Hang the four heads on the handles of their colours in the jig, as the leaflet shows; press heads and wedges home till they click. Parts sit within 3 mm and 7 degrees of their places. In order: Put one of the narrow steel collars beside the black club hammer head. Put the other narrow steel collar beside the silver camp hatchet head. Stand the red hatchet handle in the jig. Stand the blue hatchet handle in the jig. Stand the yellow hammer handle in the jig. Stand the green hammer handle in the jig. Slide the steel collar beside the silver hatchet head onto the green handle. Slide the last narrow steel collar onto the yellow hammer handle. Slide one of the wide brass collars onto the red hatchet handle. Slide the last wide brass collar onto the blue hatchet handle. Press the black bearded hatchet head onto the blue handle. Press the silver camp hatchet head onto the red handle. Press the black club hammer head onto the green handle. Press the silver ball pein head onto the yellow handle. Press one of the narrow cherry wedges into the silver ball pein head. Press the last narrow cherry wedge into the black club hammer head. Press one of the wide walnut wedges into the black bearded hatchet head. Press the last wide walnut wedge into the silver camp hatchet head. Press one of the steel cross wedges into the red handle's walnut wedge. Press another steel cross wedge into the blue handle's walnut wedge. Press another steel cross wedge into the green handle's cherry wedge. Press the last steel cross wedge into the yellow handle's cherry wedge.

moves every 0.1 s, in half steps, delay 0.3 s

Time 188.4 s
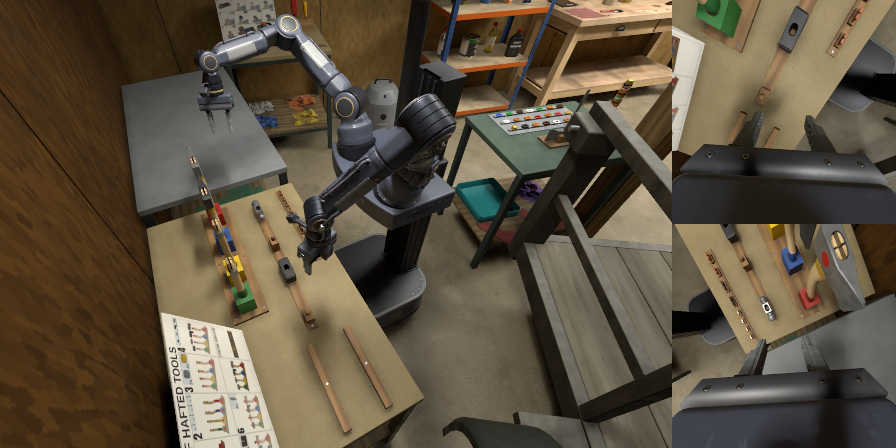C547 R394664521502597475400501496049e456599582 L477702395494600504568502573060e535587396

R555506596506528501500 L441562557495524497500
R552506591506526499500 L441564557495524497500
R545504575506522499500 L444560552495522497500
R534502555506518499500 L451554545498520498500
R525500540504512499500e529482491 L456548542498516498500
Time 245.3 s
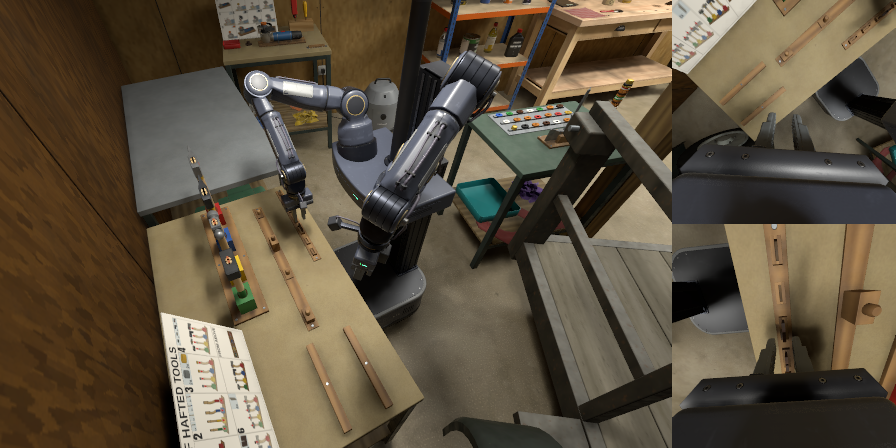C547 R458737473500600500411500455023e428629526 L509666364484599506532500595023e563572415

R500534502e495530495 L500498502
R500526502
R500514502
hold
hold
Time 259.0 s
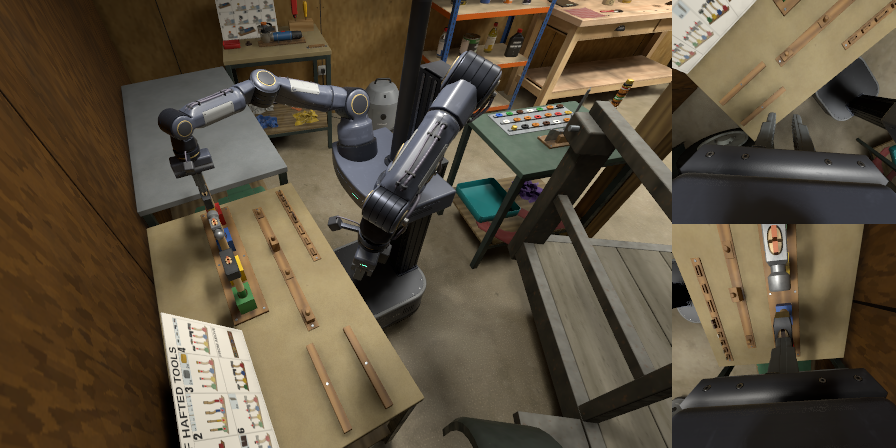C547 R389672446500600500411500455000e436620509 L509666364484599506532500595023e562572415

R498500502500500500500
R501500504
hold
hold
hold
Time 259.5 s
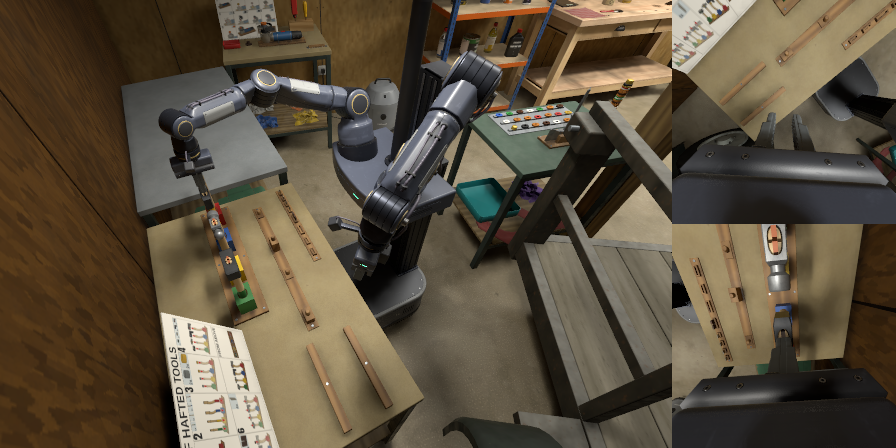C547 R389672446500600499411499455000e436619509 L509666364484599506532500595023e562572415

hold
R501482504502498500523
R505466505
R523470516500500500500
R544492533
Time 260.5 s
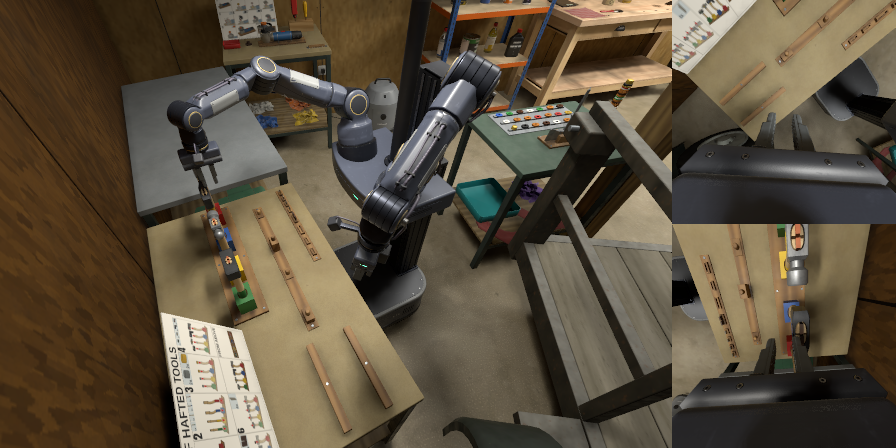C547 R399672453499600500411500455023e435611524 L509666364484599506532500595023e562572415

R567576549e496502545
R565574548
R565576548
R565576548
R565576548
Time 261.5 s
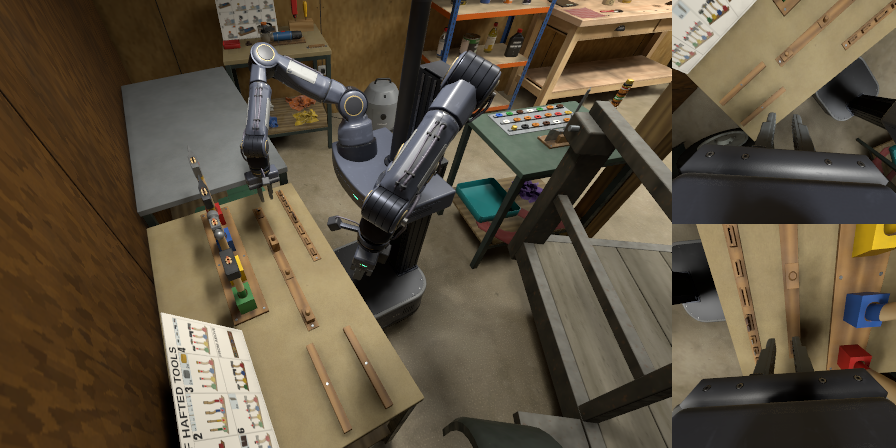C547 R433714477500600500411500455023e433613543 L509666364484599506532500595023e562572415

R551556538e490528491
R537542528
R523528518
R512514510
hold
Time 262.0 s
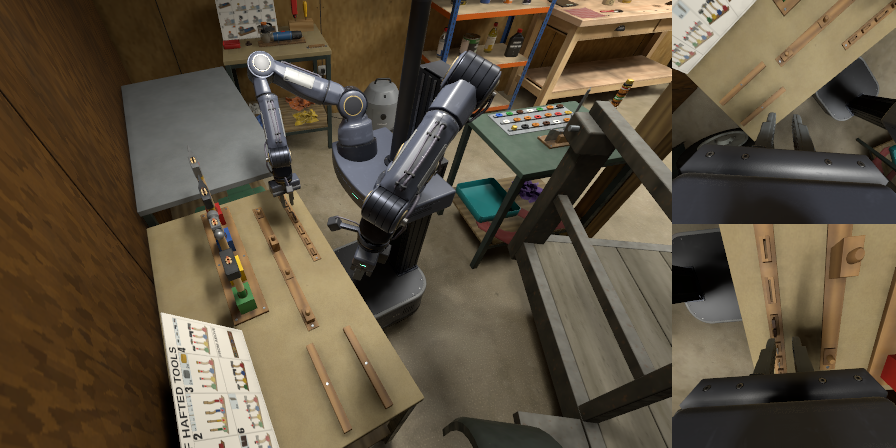C547 R448732488501600500411501455023e430620542 L509666364484599506532500595023e562572415

hold
hold
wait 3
R502514500
R502532498
R502540498
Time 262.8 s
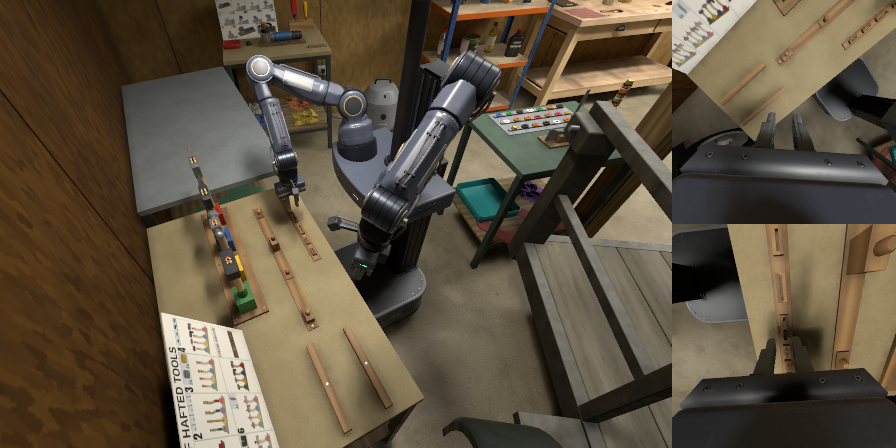C547 R450735490501600500411501455023e429621541 L509666364484599506532500595023e562572415

R500540500
R502536502
R502528502
R500514502
R500504502
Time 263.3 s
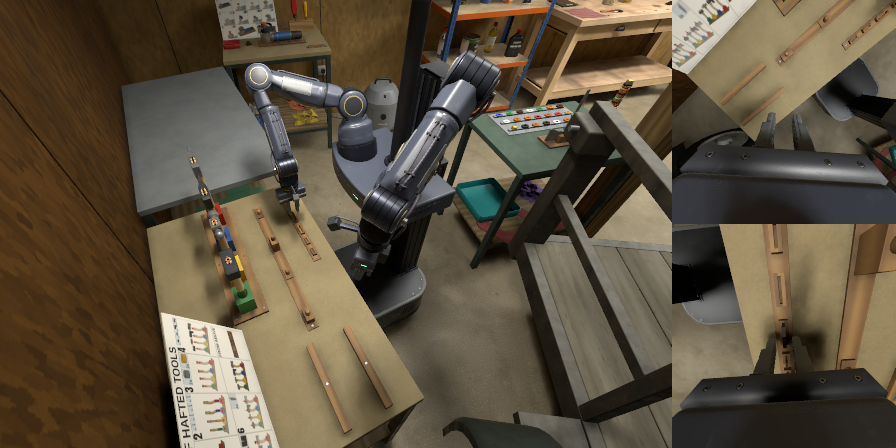C547 R450742489501600500411501455023e428627538 L509666364484599506532500595023e562572415

hold
hold
R502498502500500500477
hold
hold
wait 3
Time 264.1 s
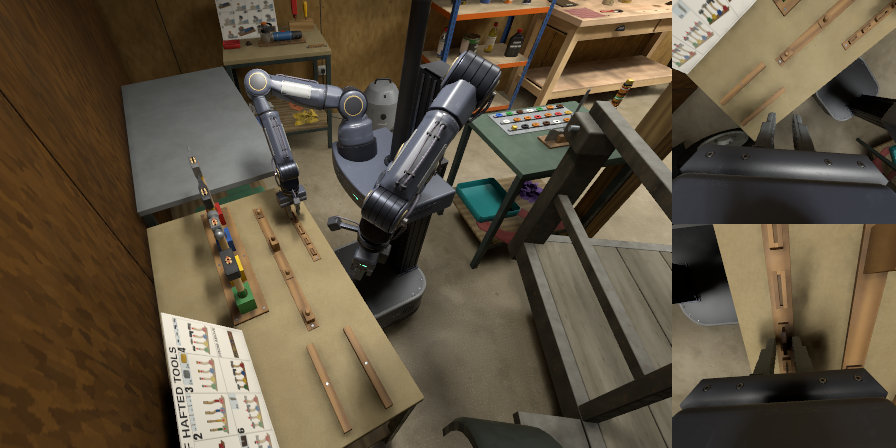C547 R451746489501600500411501455023e427631537 L509666364484599506532500595023e562572415

hold
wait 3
R500484500
R500464500e506476511
R494442501e511458518
R486428500e517444526
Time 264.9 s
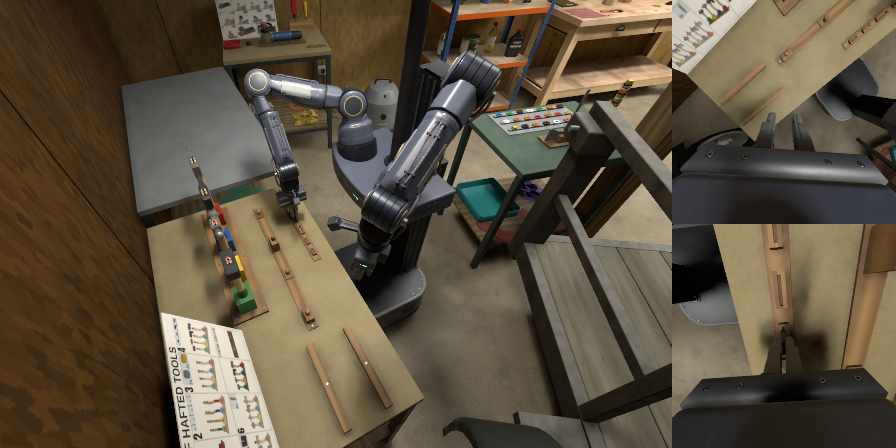C547 R451746489501600500411501455005e427630537 L509666364484599506532500595023e562572415

R467420499e522440533
R449416497e523444541
R437416497e524452543
R430420496e521462537
R428424496e518472532
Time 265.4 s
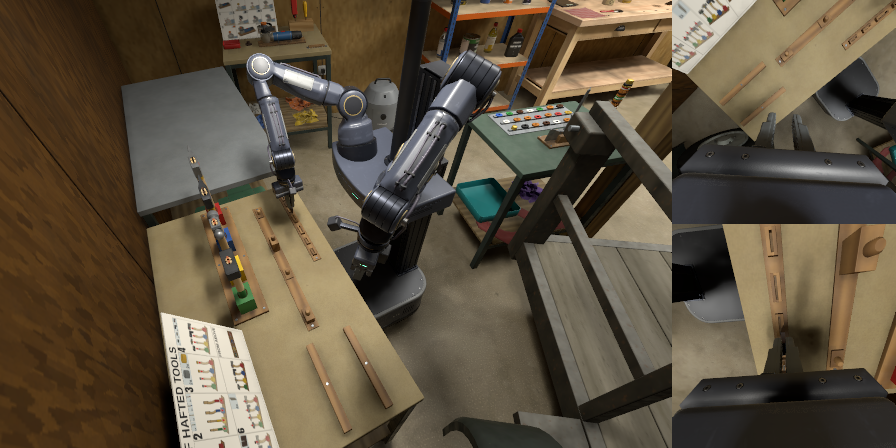C547 R445729489500600500411500455005e432615545 L509666364484599506532500595023e562572415

R426422496e517478526
R426422496500500502500e513482518
R426422494
R426422494
R428424496
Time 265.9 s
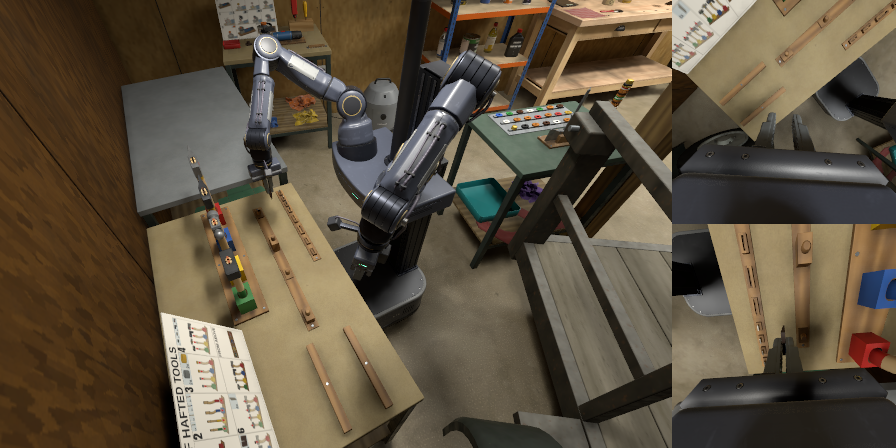C547 R426707487501600500411501455005e437607554 L509666364484599506532500595023e562572415

R428422496
R426422494
R428424496
R428424496e492508477
R428424496
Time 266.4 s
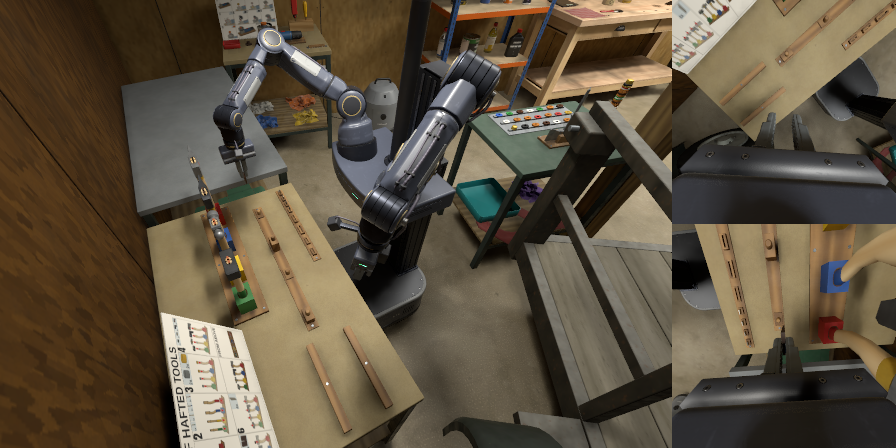C547 R406687486500600500411500455005e439604553 L509666364484599506532500595023e562572415

R428426496
R437432497
R445440497
R461458498
R473470498
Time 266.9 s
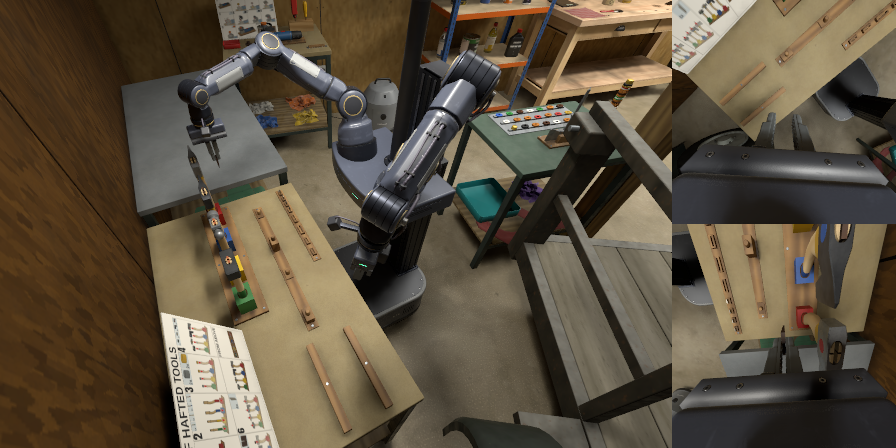C547 R387667485500600500411500455005e436606544 L509666365484599505532500595023e562572415

R488486500
hold
R500498502
hold
hold
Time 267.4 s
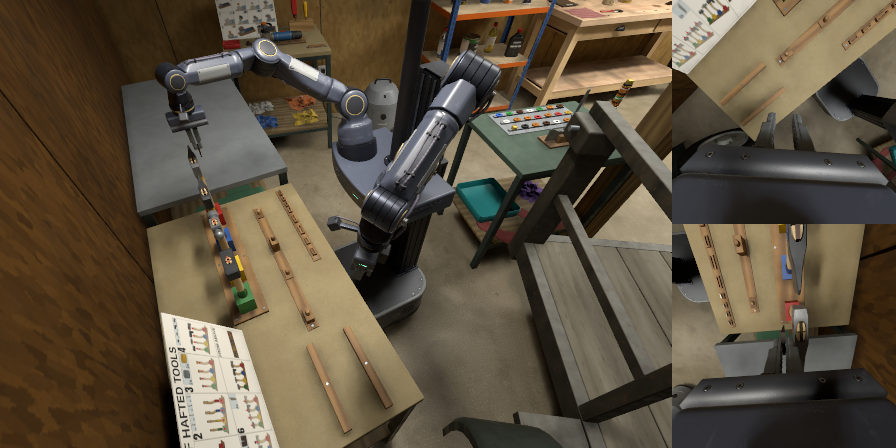C547 R379658484500600500411500455005e436607538 L509666364484599506532500595023e562572415

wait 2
R491500495
R478502490
R471506487
R472506489
R483510493
R494514499
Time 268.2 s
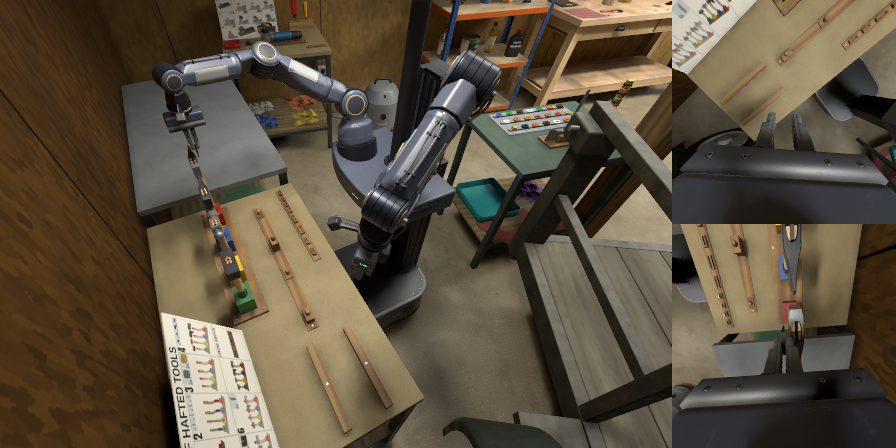C547 R375659483500600500411500455005e434611532 L509666364484599506532500595023e562572415

R500514502
R501512504
R502510502
R502510502
hold
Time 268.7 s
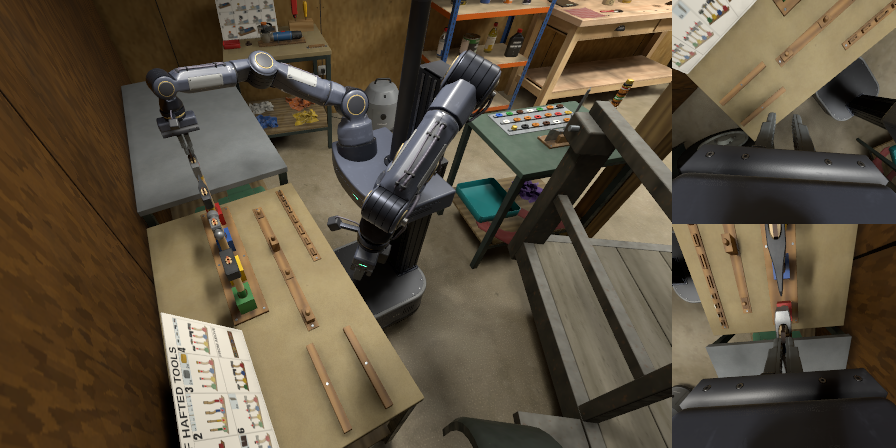C547 R372662481500600500411500455005e433613529 L509666364484599506532500595023e562572415

hold
hold
hold
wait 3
R502500502
R502506502
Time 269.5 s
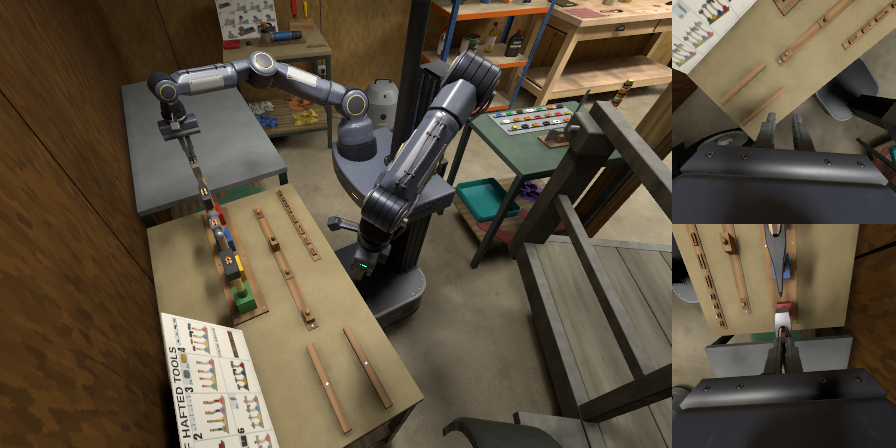C547 R372664481500600500411500455005e433614530 L509666364484599506532500595023e562572415

R503510504
R503510504
R500508502
R500508502
R502510502
R503510504
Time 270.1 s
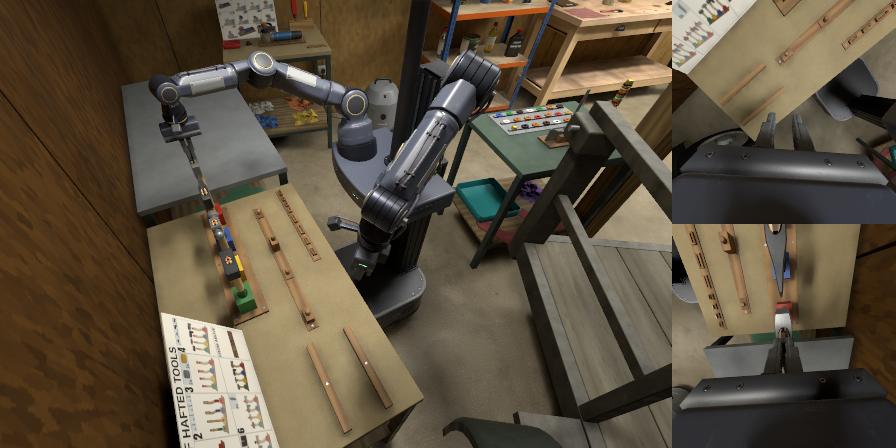C547 R372666481500600500411500455005e433614531 L509666364484599506532500595023e562572415

R502510502
R500510502
R502512502
R500516502
R500520502
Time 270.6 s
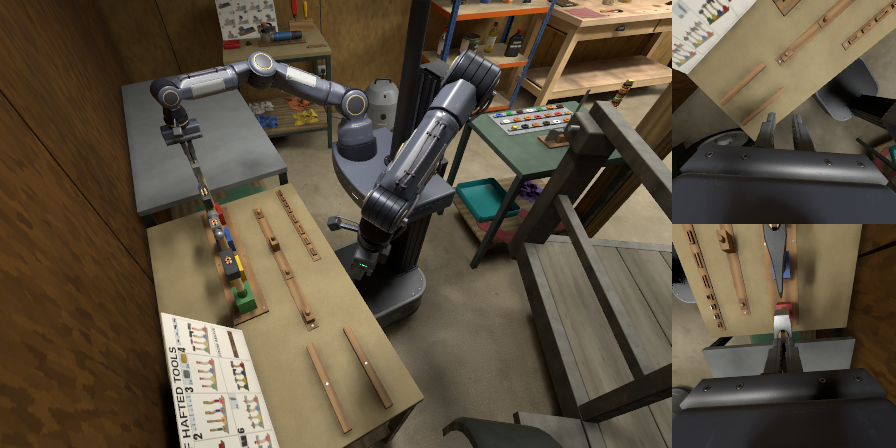C547 R372668481500600500411500455005e432615531 L509666364484599506532500595023e562572415

R501526504
R501528504
R503530504e493518505
R500534502
R498500502500500500500
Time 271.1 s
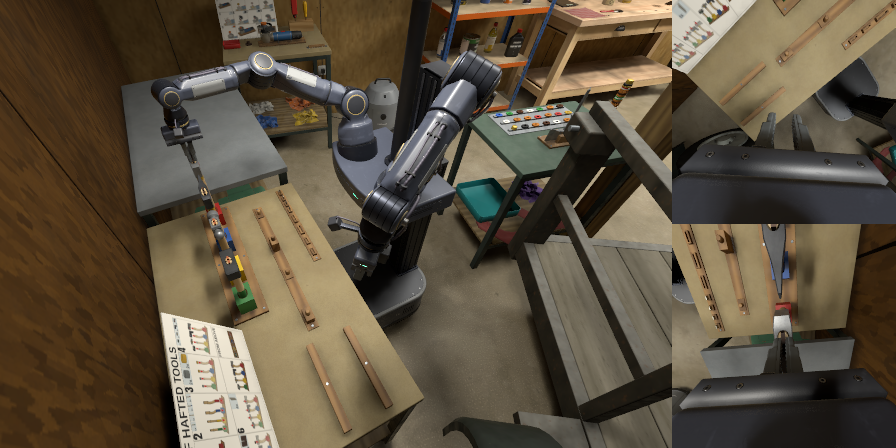C547 R372669481499600500411499455005e432615531 L509666364484599506532500595023e562572415

hold
hold
hold
R503500504
hold
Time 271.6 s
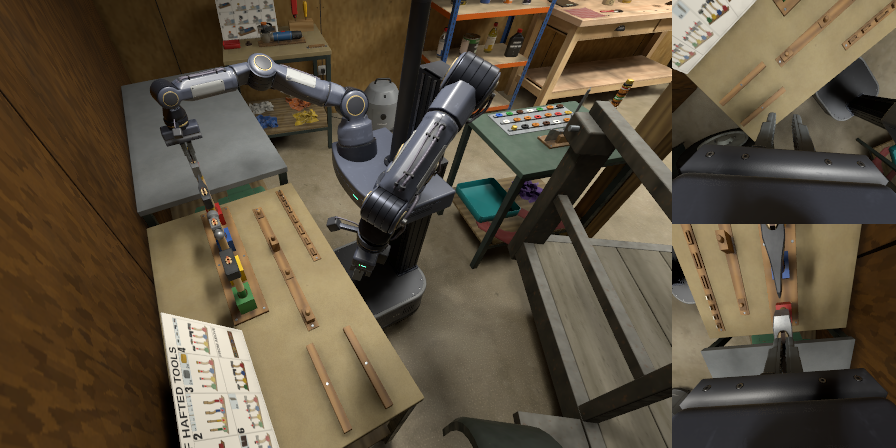C547 R372669481500600500411500455005e432616531 L508666364484599506532500595023e562572415

hold
R502500502502500500518
hold
hold
hold
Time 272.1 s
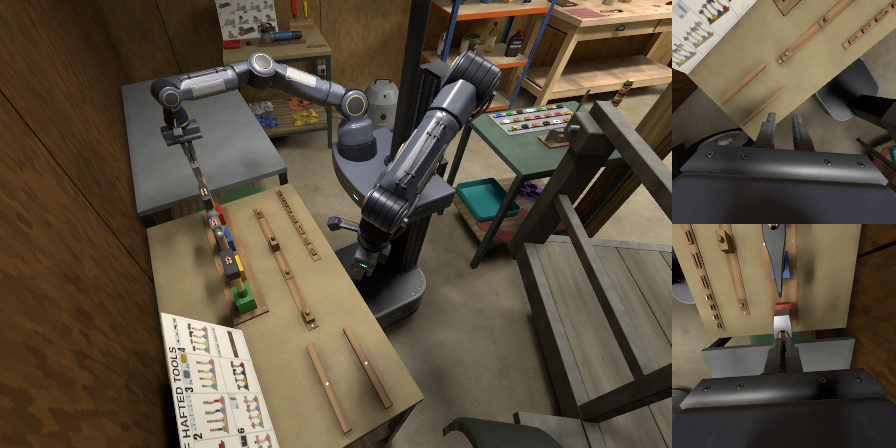C547 R372669481500600500411500455005e432616531 L509666364484599506532500595023e563572415

hold
hold
hold
hold
R502484502
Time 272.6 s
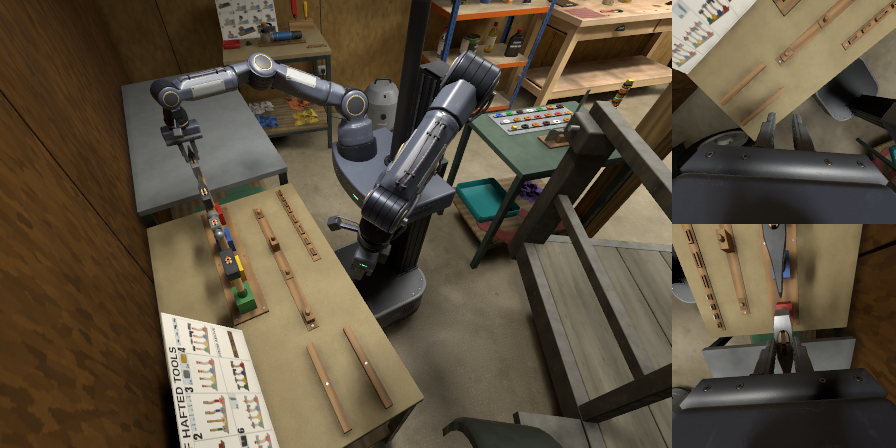C547 R372669481500600501411500455023e432616531 L509666364484599506532500595023e563572415

R507470505
R524472520
R541488538
R555518549
R564546554
R566560556
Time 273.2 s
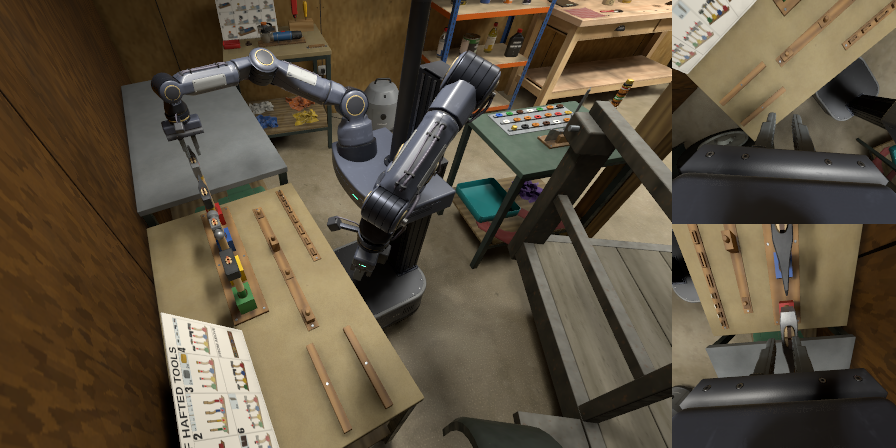C547 R376665485500600501411500455023e434610538 L509666364484599506532500595023e562572415

R566562556
R566562554
R564564554
R564566554
R561566550
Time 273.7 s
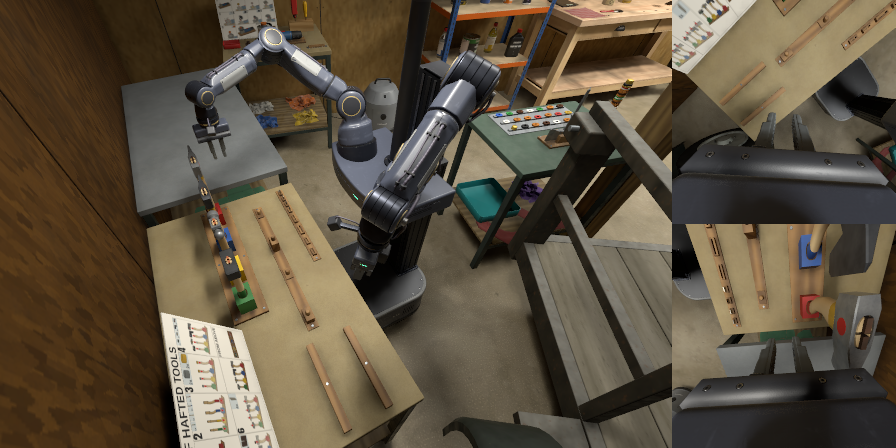C547 R393680499499600501411500455023e441603558 L509666365484599506532500595023e562572415

R561572550
R559574547e508506535
R556576545
R554578544
R551578540
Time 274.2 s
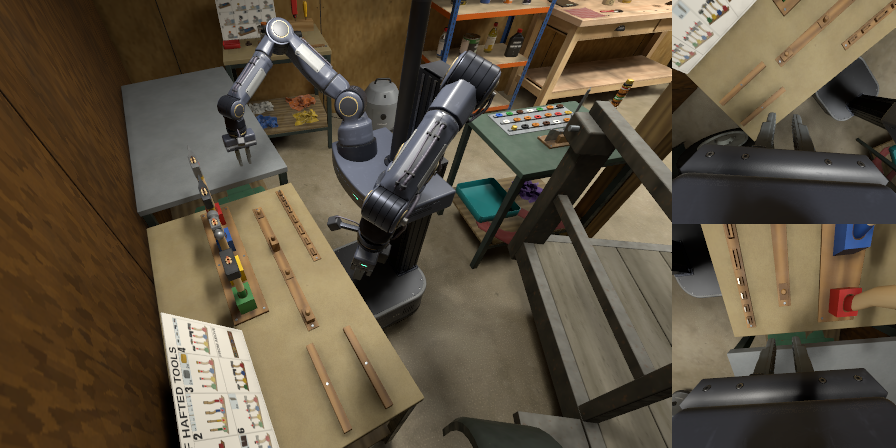C547 R409699512499600501411500455023e446601569 L509666365484599506532500595023e562572415

R549580540
R547582539e484534515
R545582535
R542578529
R533566525
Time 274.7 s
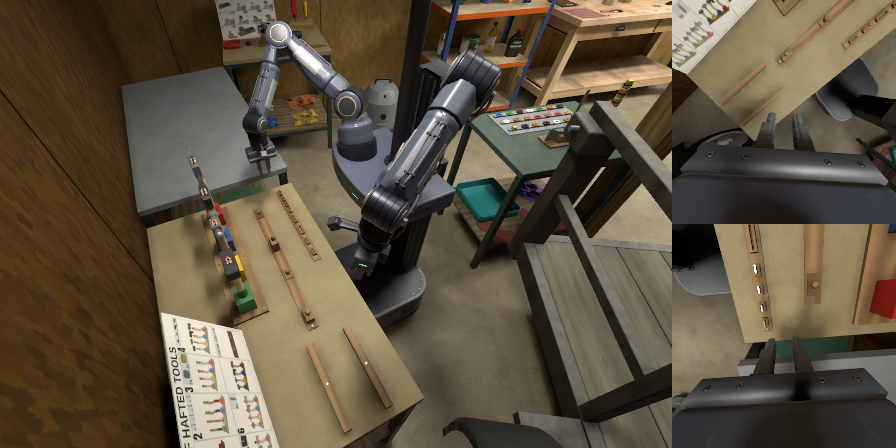C547 R422718521500600501411500455023e445605573 L509666365484599506532500595023e562572415

R523548518
R518532513
R509514507
R505504503
hold
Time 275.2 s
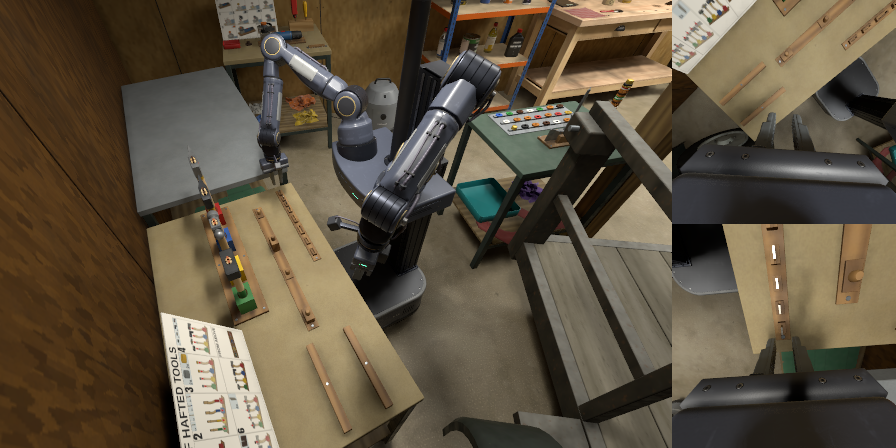C547 R431737528500600501411500455023e439615574 L509666365484599506532500595023e562572415

hold
R500498500498500500500
hold
hold
hold
hold
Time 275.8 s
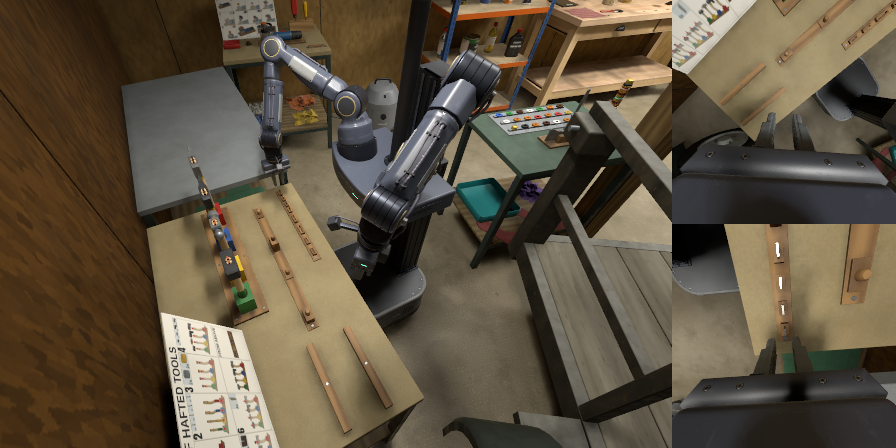C547 R431737528500600500411500455023e439616574 L509666365484599506532500595023e562572415

hold
R500500500
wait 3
R502514500500500500497
R502530500
R502538500
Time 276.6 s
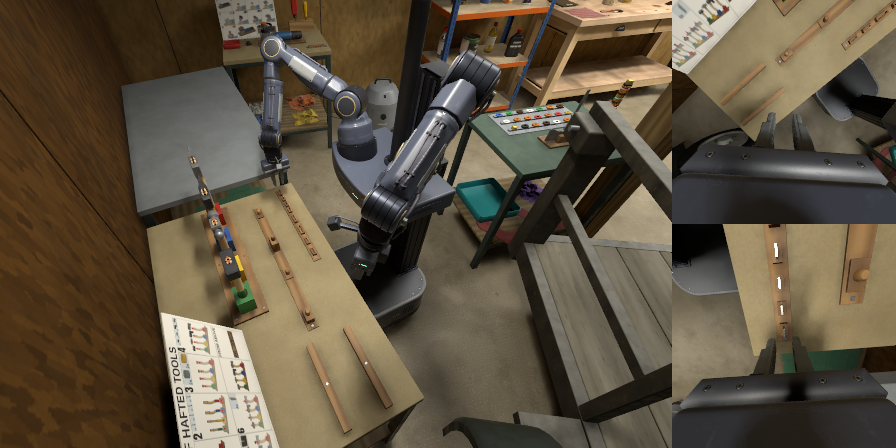C547 R431737528500600500411500455023e439616574 L509666365484599506532500595023e562572415

R500536500e486538498
R500534502
R502526502
R502514502
R502504500500500500500
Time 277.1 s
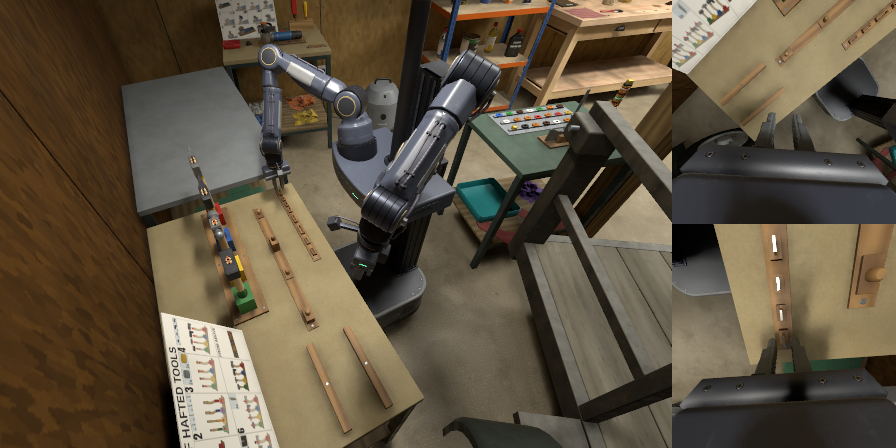C547 R431746528500600500411500455020e436624573 L509666365484599506532500595023e562572415

hold
hold
R500498500500500500480
hold
hold
R502498502
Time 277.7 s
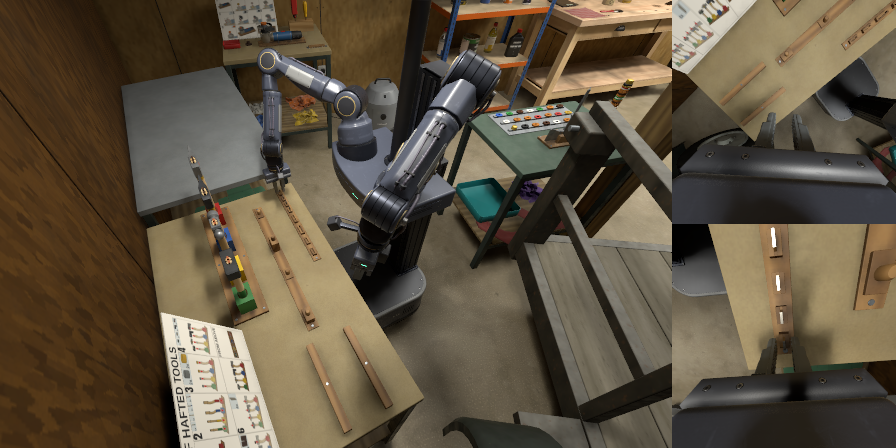C547 R431749528500600500411500455020e435626573 L509666365484599506532500595023e562572415

hold
hold
hold
hold
R500482500
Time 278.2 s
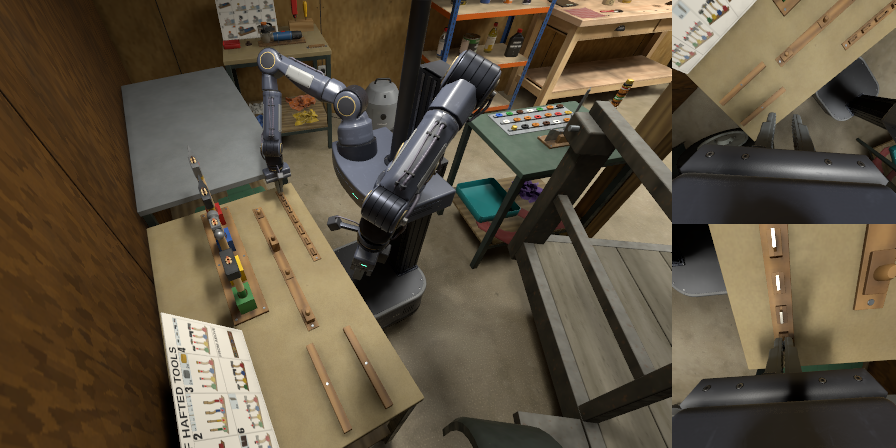C547 R431748528500600500411500455002e435626573 L509666365484599506532500595023e562572415

R500462500
R500440500500502500500
R498424498500504500500
R493408493500508500500e538430510
R485402486500514500500e540434509
R479398481500520498500e541438503
